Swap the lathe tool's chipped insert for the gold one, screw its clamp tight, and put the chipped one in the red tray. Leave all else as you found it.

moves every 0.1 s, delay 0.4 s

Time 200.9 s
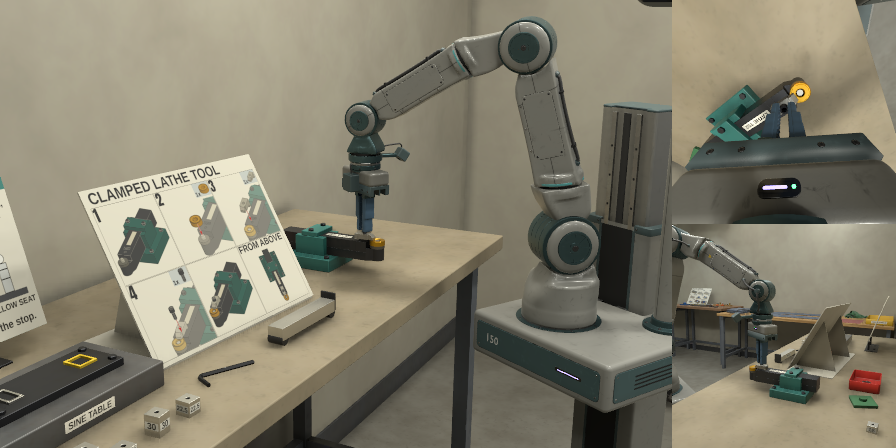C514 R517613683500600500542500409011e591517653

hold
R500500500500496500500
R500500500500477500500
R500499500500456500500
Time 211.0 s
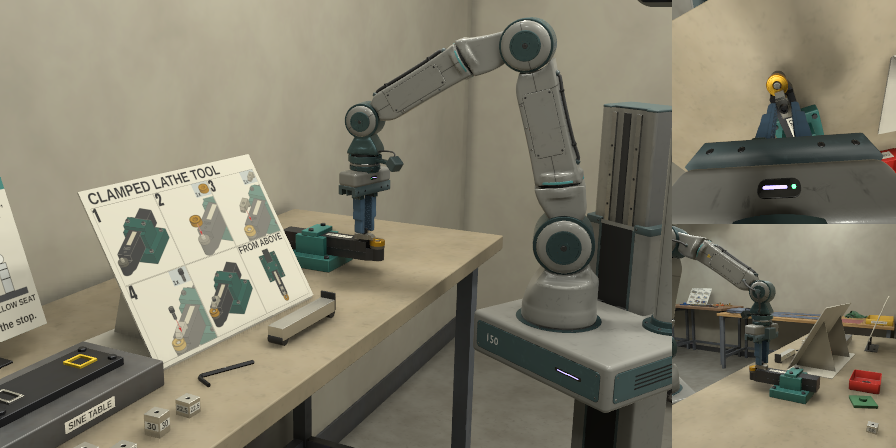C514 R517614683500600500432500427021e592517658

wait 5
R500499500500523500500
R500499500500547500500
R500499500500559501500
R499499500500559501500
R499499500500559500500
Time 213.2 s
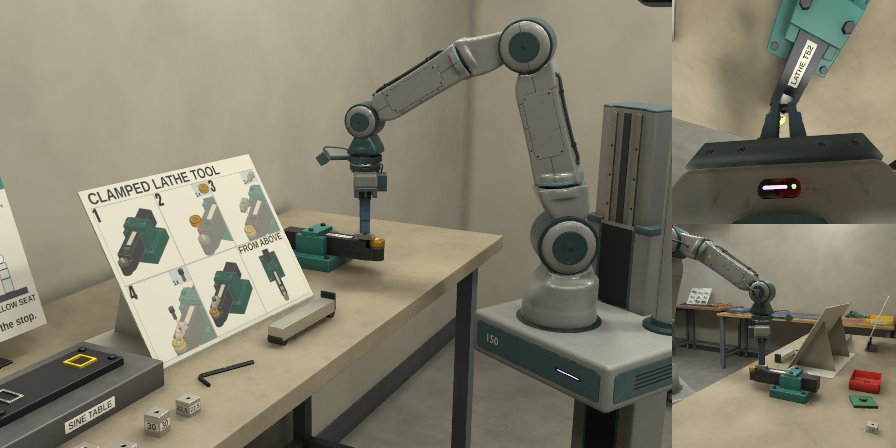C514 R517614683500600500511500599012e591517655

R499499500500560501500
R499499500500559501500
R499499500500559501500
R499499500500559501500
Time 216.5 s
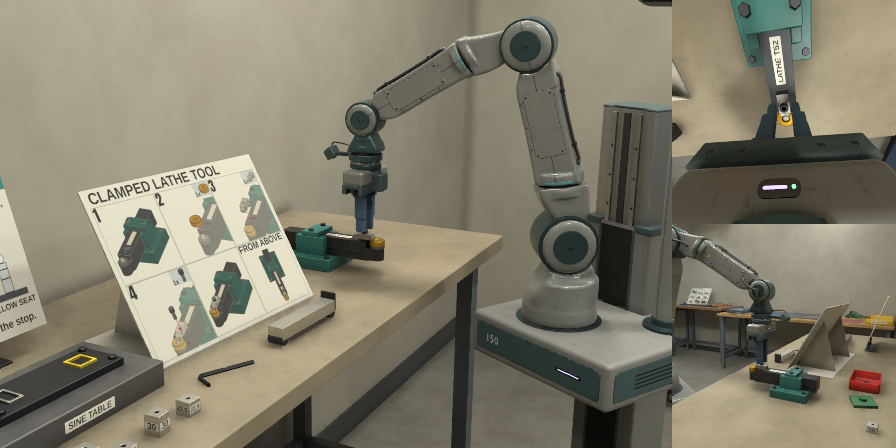C514 R517613683500600500541500591021e592516655

R500500500500441499500
R500501500500441499500
R501501500500441500500
R500501500500441500500
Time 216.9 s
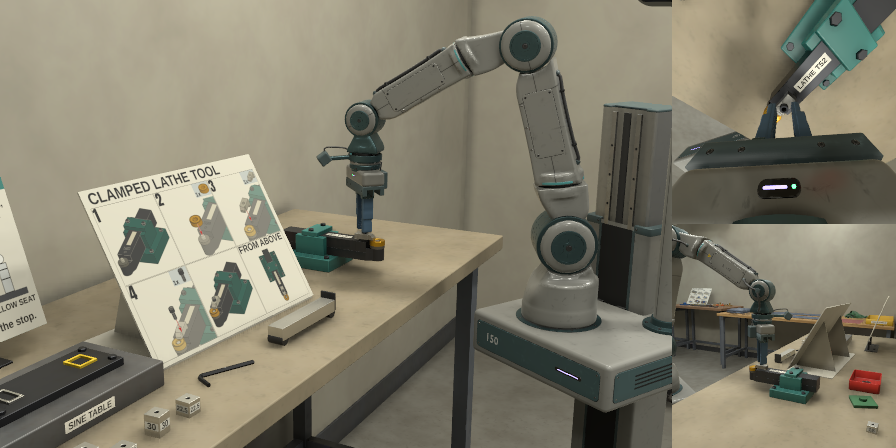C514 R517613683500600500461500592021e592516656

R500500500500441500500
R500500500500441499500
R500501500500441499500
R500501500500444500500
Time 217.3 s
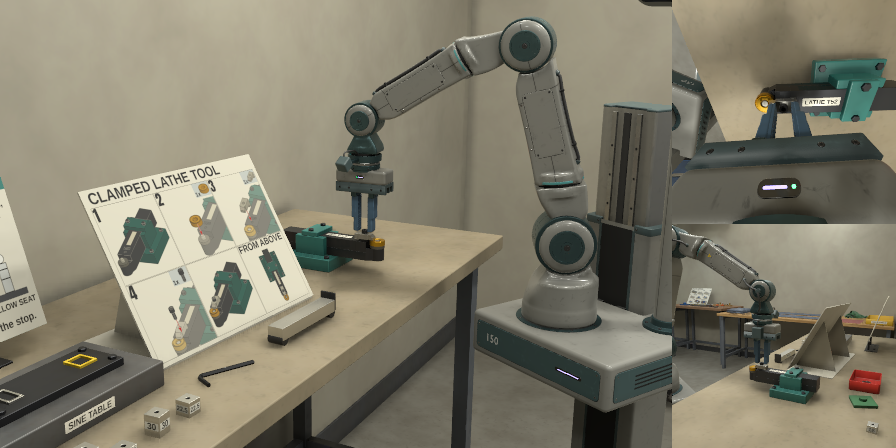C514 R517613682500600500406500533021e592516657

R500501500499464500500
R500500500500485500500
hold
R500500500500500500479
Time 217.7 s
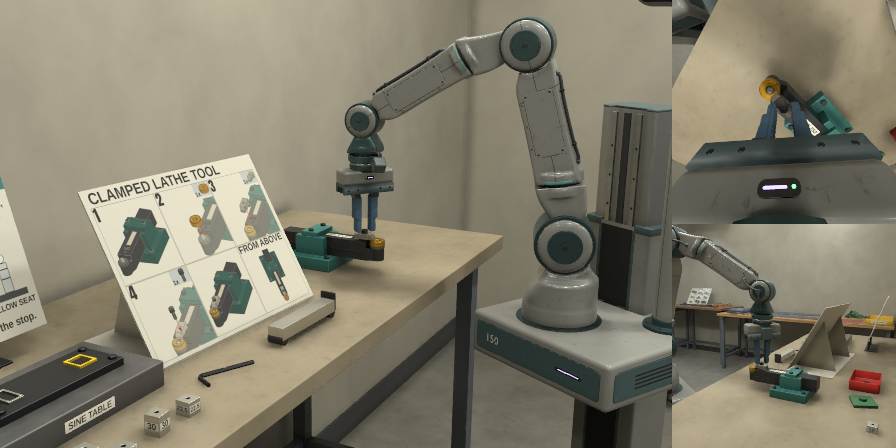C514 R517613682500600500412501453021e592516657

hold
hold
hold
hold
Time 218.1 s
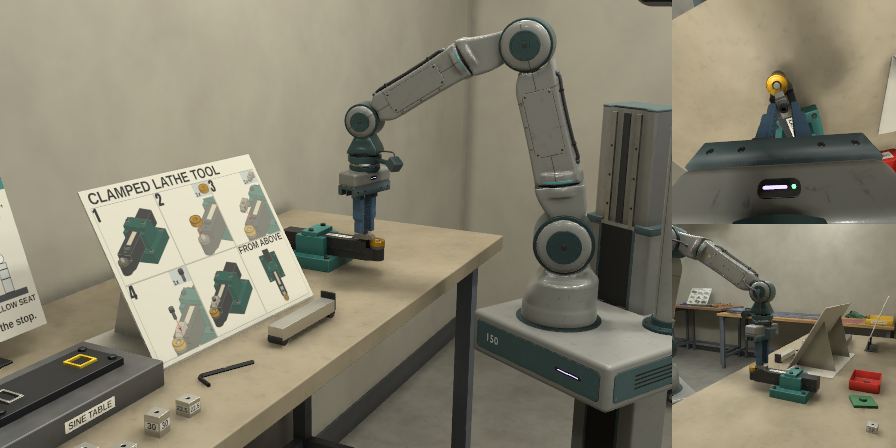C514 R517614683500600500432500427021e592516657

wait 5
R500501500500521500500
R500501500500542500500
R500501500500552501500
R500501500500553501500
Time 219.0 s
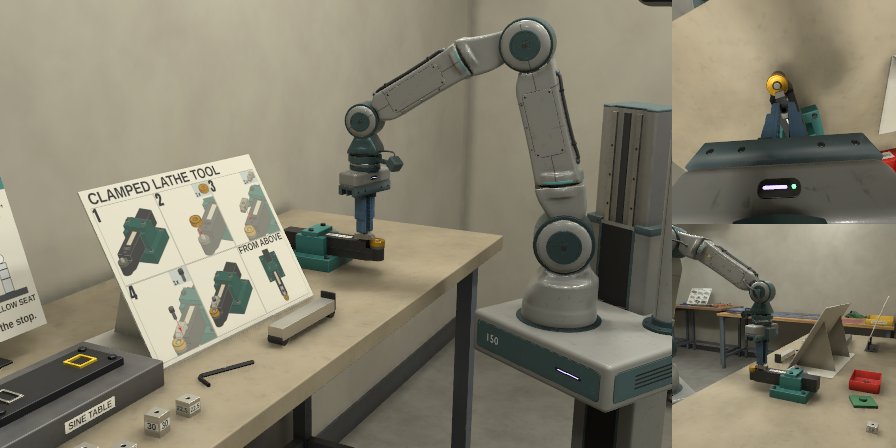C514 R517614683500600500432500427011e592516658

R500501500500553500500
R500501500500554500500
R499501500500554500500
R499501500500553500500
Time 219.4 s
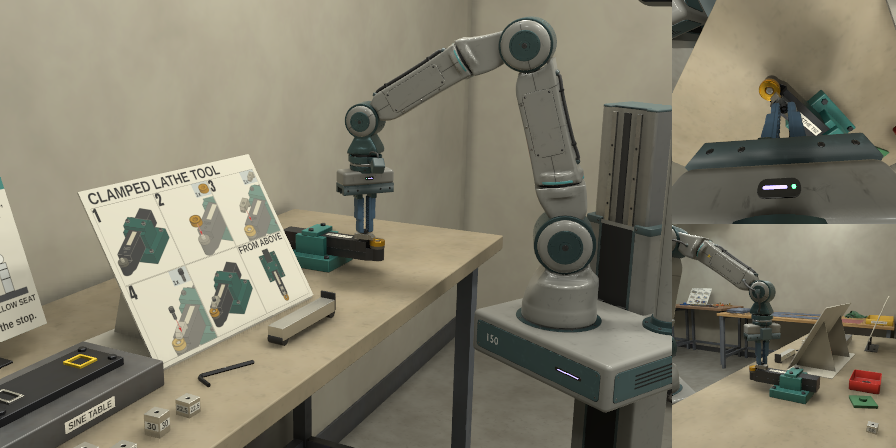C514 R517614683500600500404500474011e592516657

R499501500500553500500
R499501500500553500500
R499501500500554501500
R499501500500551501500
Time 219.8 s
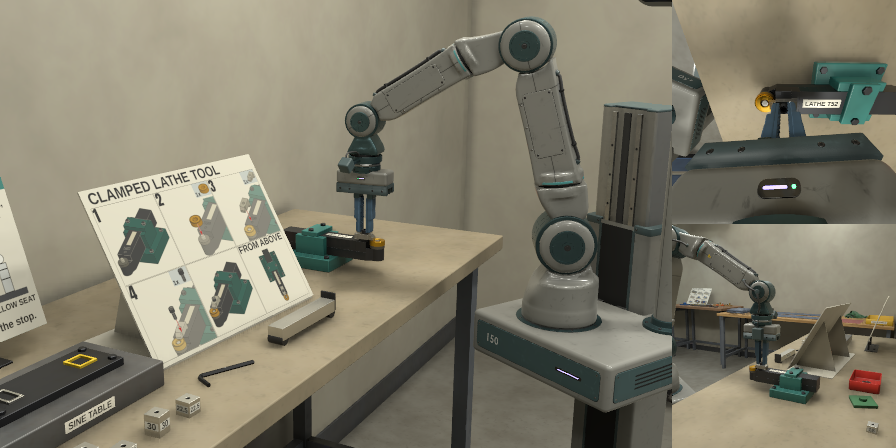C514 R517614683500600500412500547011e592516656

R499501500500539500500
R499501500500527500500
R499501500500520500500
R499501500500518500500
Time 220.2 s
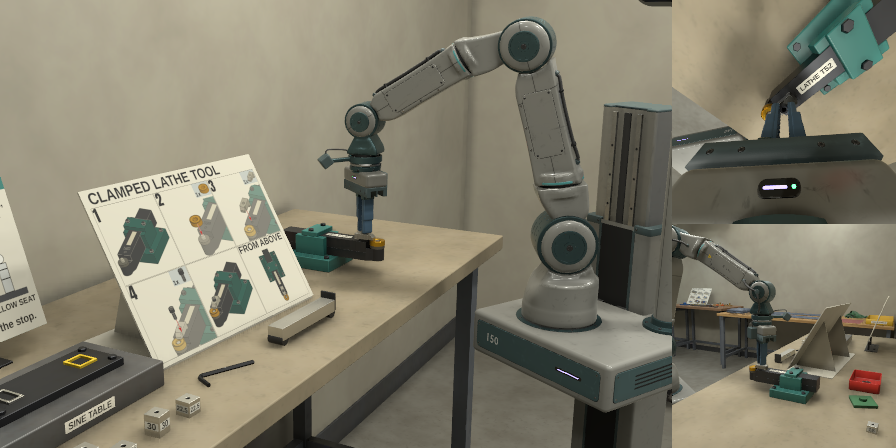C514 R517614683500600500467500594011e591516656

R499501500500517500500
R499501500500519501500
R499501500501531501500
R499501500501543500500
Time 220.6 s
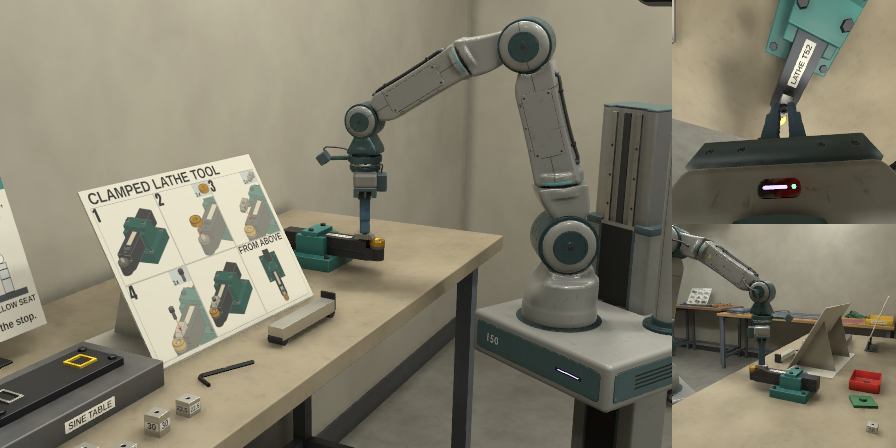C514 R517614682500600500505500600011e591517655

R499501500500543500500
R499501500500536501500
R499500500500532501500
R499500500500531501500
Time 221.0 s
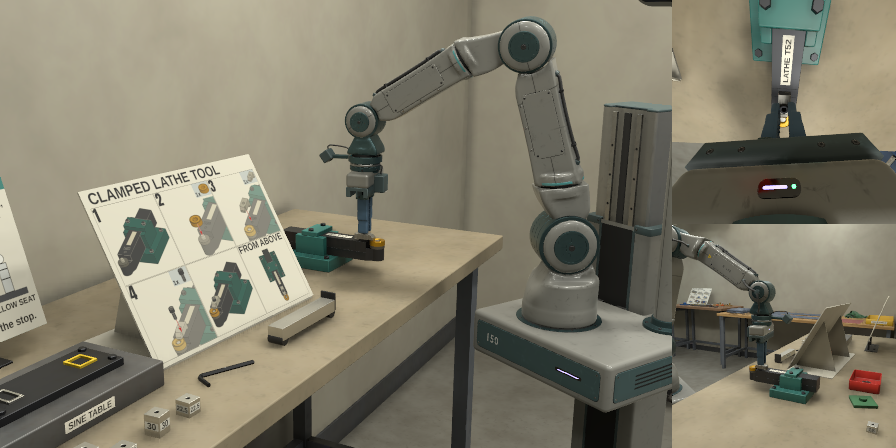C514 R517614682500600500541500591011e591516655

R499500500500531500500
R499500500500531500500
R499500500500531501500
R499500500500530501500
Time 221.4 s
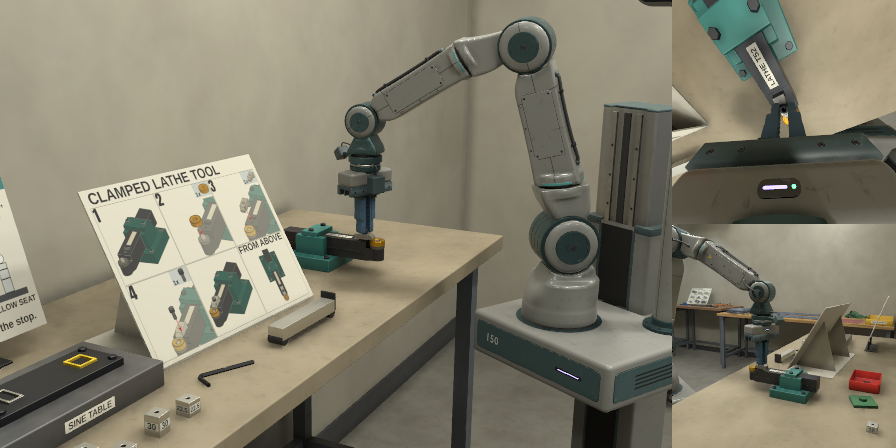C514 R517614682500600500581500559011e591517654

R499500500500531501500
R500500500500495500500
hold
hold
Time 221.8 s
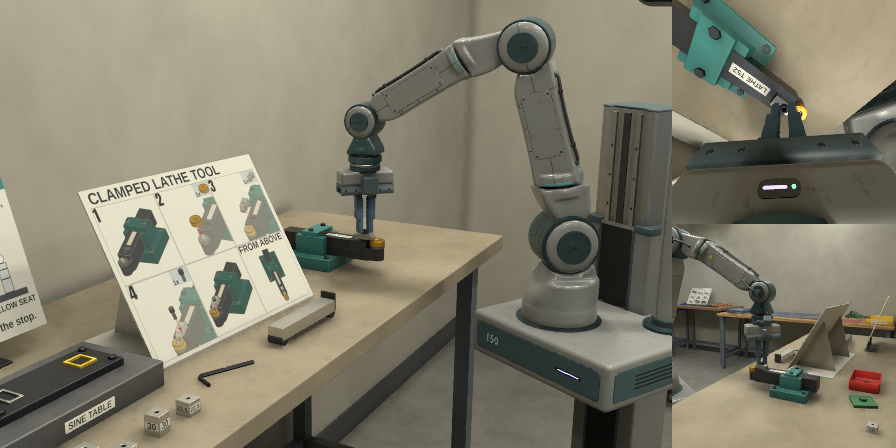C514 R517614682500600500598500520011e591517654

hold
R500500500500500500500
R500500500500501500500
R500503500500507500500
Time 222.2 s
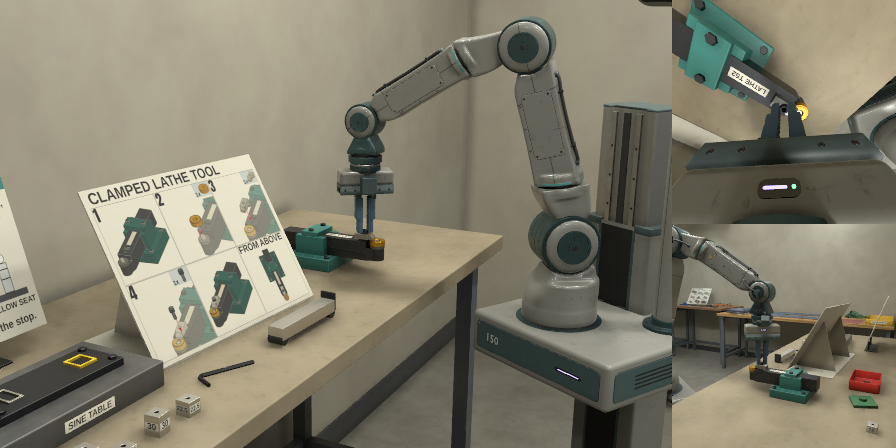C514 R517614682500600500598500519011e591517654

R500505500500516500500
R500505500500530500500
R500505500500541500500
R500505500500547500500
R500505500500549500500
R500505499500550500500
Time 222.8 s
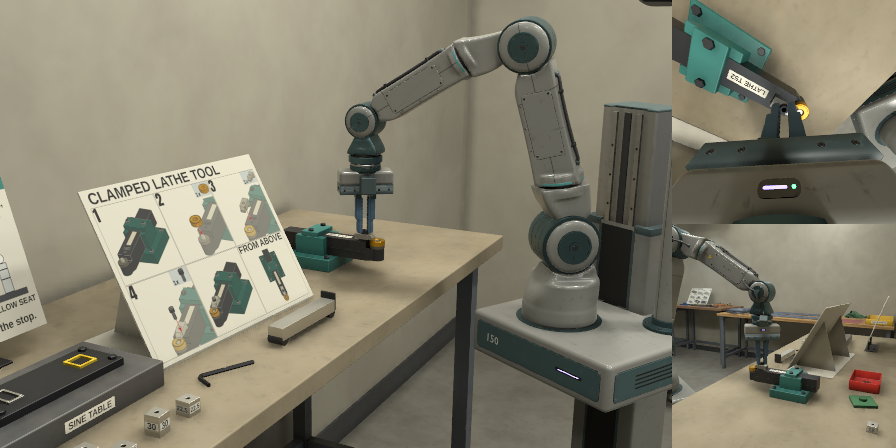C514 R517614682500600500600500509011e591517653

R500505499500549500500
R499505499500549500500
R499505499500548500500
R499505500500548500500
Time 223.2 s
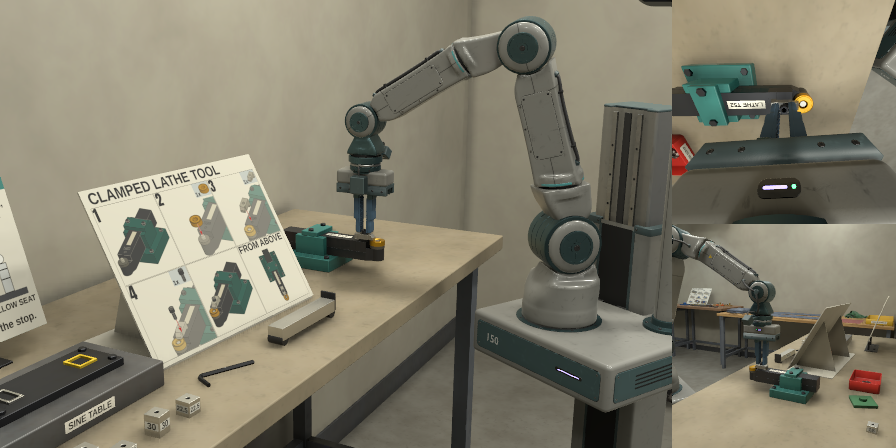C514 R517614683500600500587500451012e590517653

R500505500500546500500
R500505500500531500500
R500505500
hold
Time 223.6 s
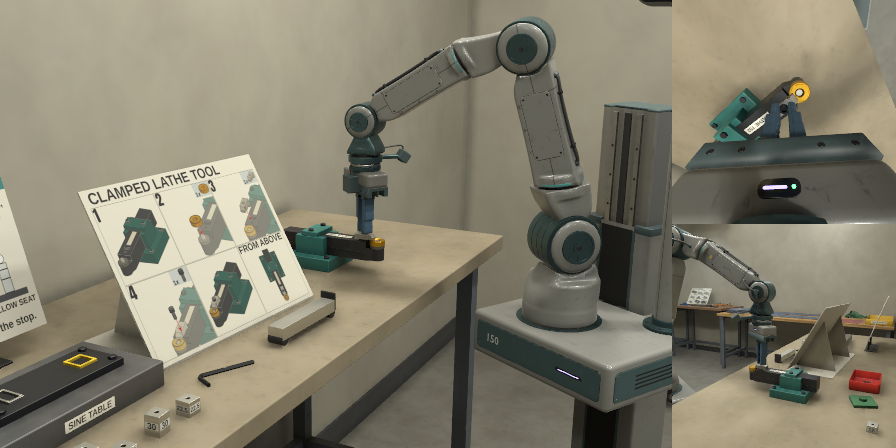C514 R517614683500600500538500407011e590517652

hold
R500503500
R500501499500501500510
R500500499500501500509
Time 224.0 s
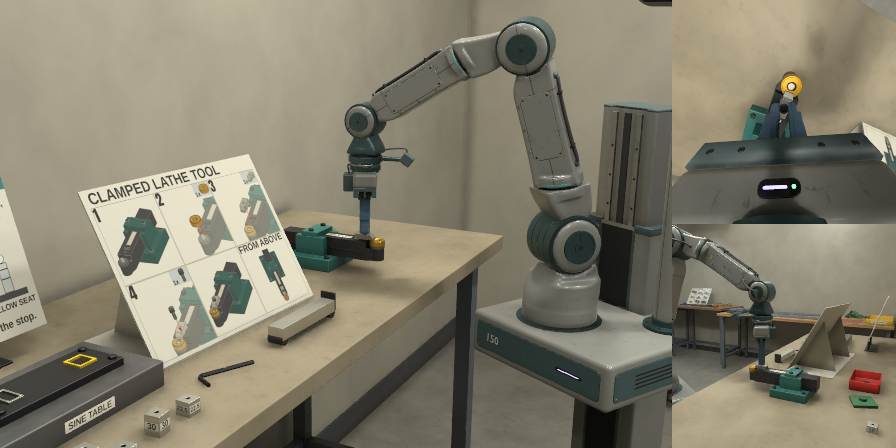C514 R517614683500600500496500400012e589517651

hold
hold
R500500501500496500500
R500500501500478500500
R500499500500457500500
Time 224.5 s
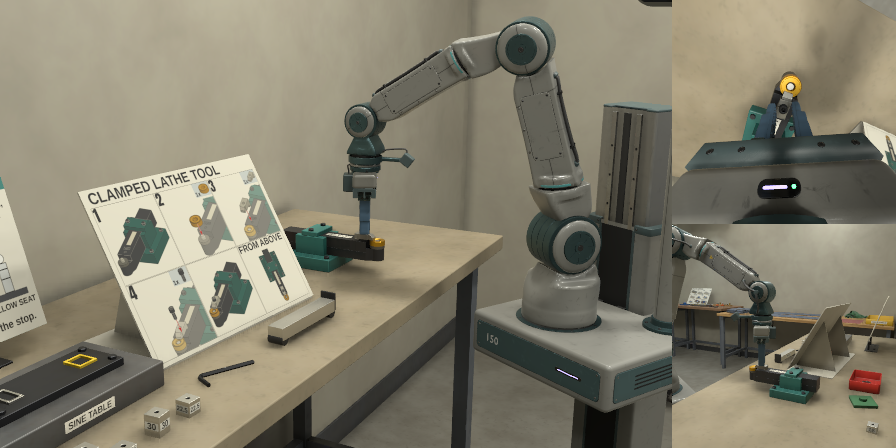C514 R517614682500600500495500400022e590517651

R500499500500446500500
R500499500500443500500
R499500500500443499500
R499500500500443499500
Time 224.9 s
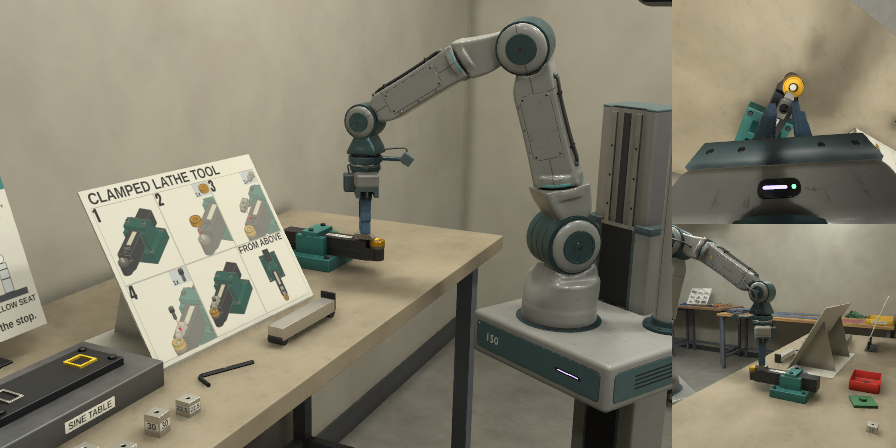C514 R517614682500600500514500401021e590517651

R500500500500443500500
R501500500500443500500
R501501500500443500500
R500502500500447499500
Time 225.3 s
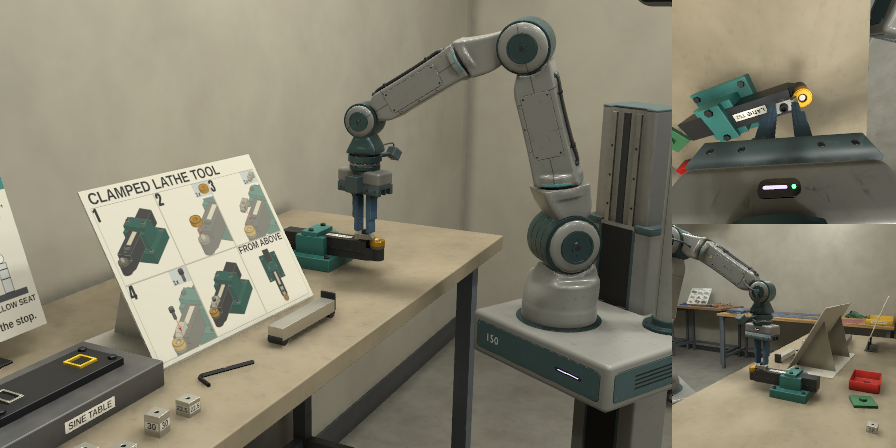C514 R517614682501600500581500441021e590517652

R500501500499465500500
hold
R500500500500498500500
R500500500501500499479
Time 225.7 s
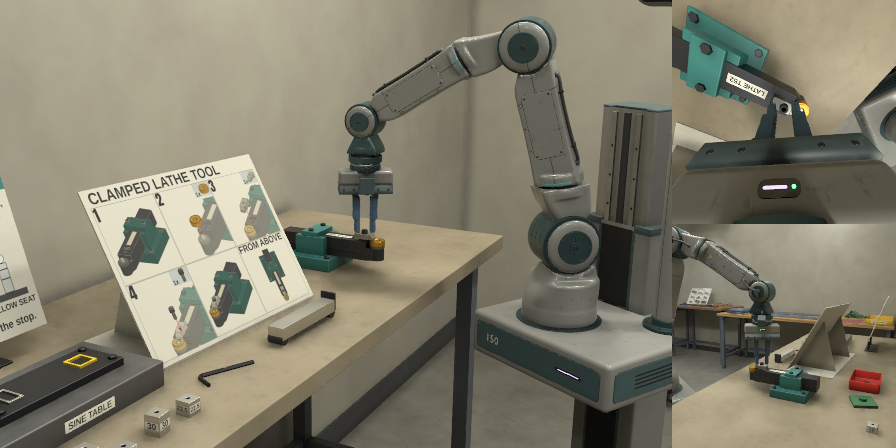C514 R517614682500600500599500517021e591517653

hold
hold
hold
hold
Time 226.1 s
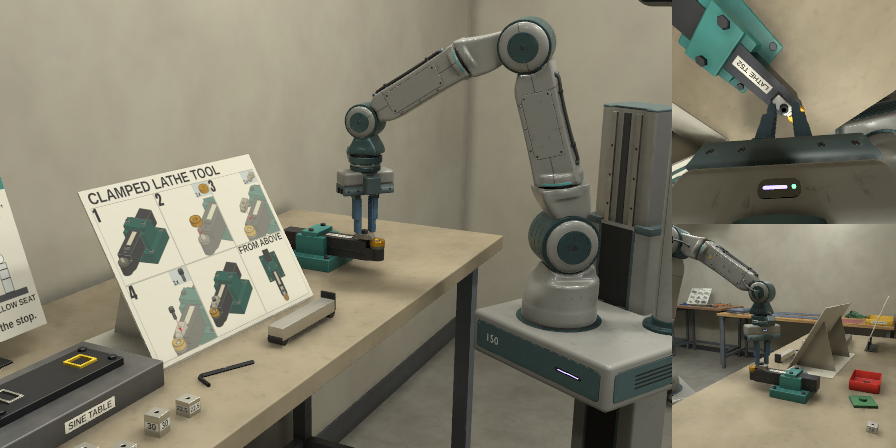C514 R517614682500600500593500537020e591517654

hold
R500502500500508501500
R500504500500517501500
R500505500500532500500
R500505500500544500500
R500504500500552500500
R500503500500554500500
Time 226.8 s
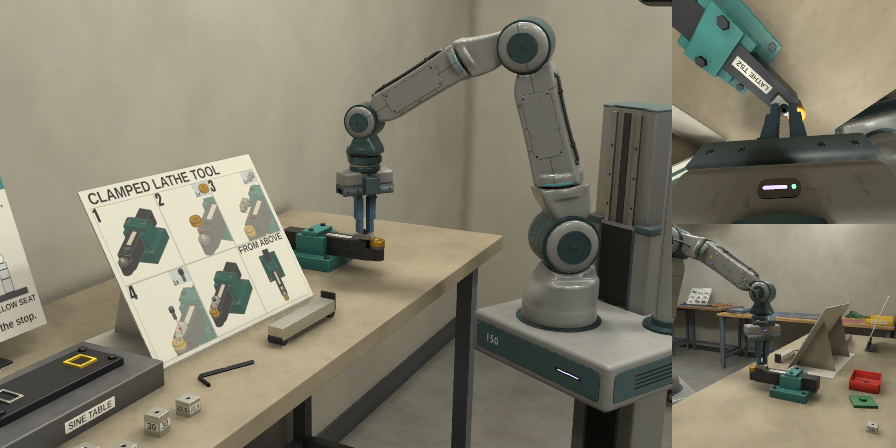C514 R517614682500600500594500534012e591517653

R500503500500555500500
R500502500500554500500
R500502500500554500500
R500502500500554500500
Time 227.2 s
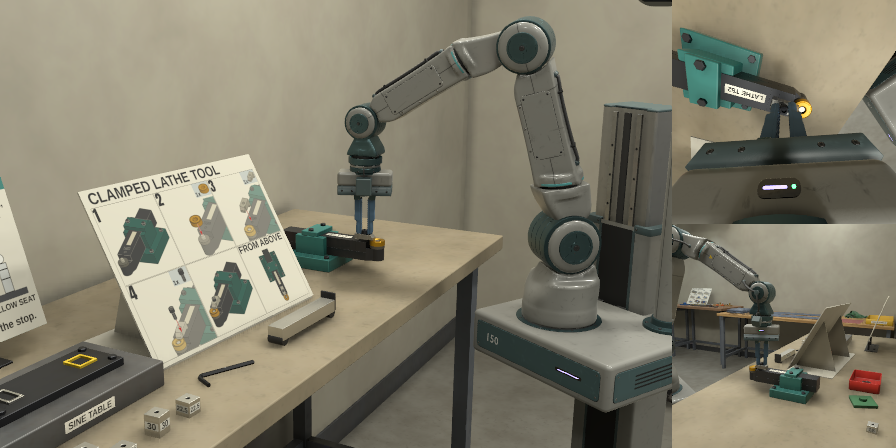C514 R517615682500600500598500480012e590517653

R500502500501555500500
R501502500500551500500
R500502500500533500500
R501502499500514500500
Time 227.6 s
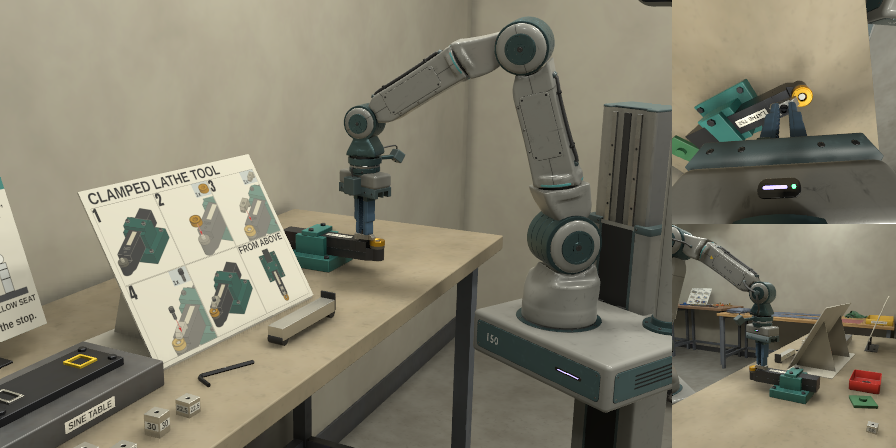C514 R517615682500600500559500419012e589517652

hold
hold
R500500500500500500500
hold
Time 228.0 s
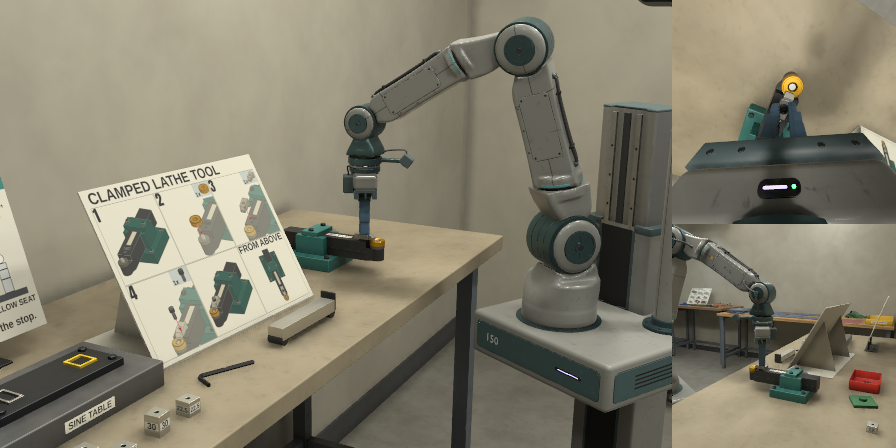C514 R517615683500600500498500400012e589517650

hold
hold
R500500500500500500518
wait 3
R500499500
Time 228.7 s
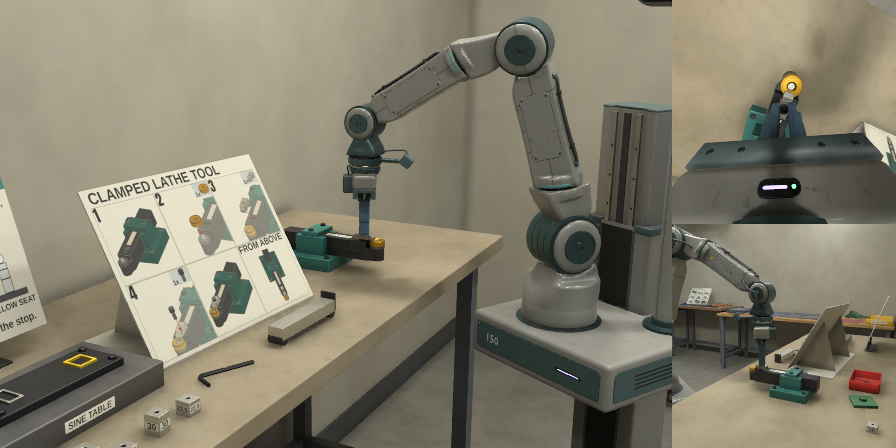C514 R517615683500600500495500400012e589517650

R500491500
R501481500500498499540
R501471500500488499500
R500466500500475500500
R499465500500466500500
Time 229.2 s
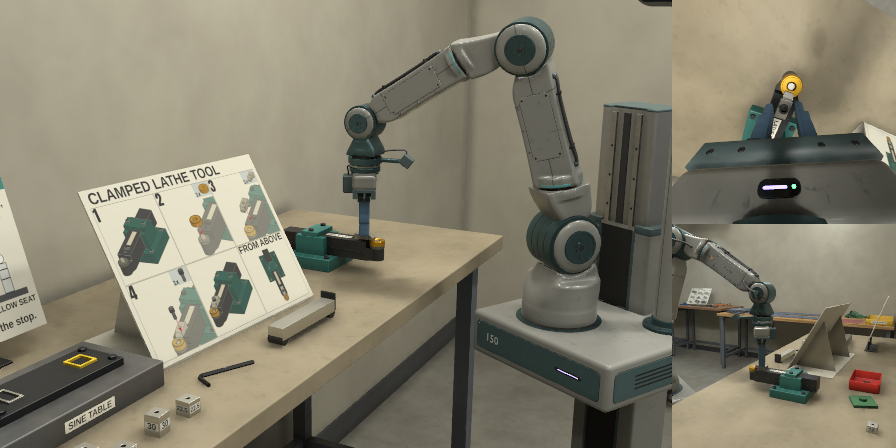C514 R517614682500600500495500400030e589517650

R500466500500462500500
R500468500500461499500
R500468500500460500500
R500470500500462500500
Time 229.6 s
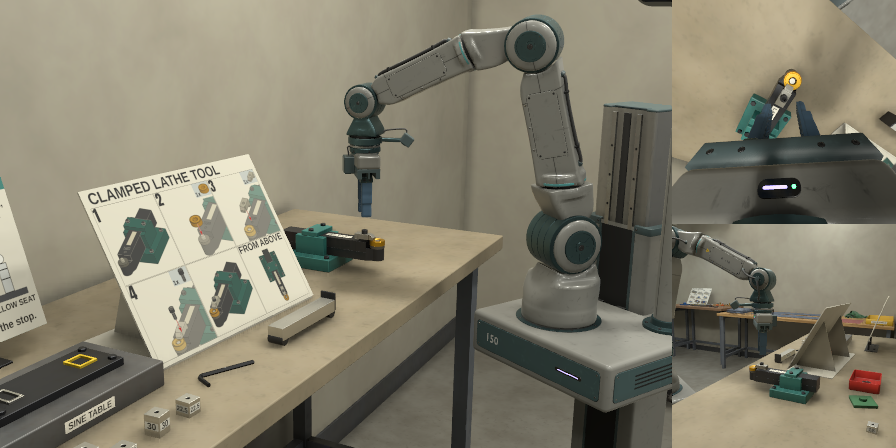C514 R517603682500600500518500402050e594516652

R500472500500465500500
R500477500500471499500
R500484500500478499500
R500491500500488499500
